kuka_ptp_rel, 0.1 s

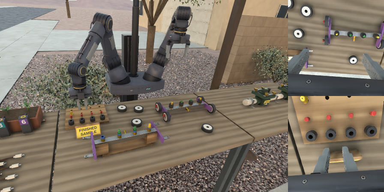R joints -7 33 -51 97 12 49 -44, 415 -439 128, 0 1 -100, -1 100 1, 26. L joints -28 19 1 75 -18 96 29, 430 113 408, 0 0 -100, 0 100 0, 110. Torso joints 592. Base. Camera 1260 -419 641, -82 34 -47, 35 93 6

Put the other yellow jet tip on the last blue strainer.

R: PTP_REL {A1 2.56, A2 -1.36, A3 -0.04, A4 1.81, A5 -0.09, A6 -1.56, A7 -3.12}
